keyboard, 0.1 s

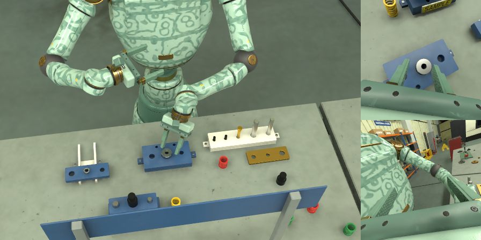R -96 1160 1072, 85 7 53, 52 9 -85, 110. L -34 1454 906, -28 82 -50, -88 -1 48, 49. Base. Camera 1528, 0 82 58, 100 0 0

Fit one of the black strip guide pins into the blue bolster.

L> d20 r2 w8 q3 x10
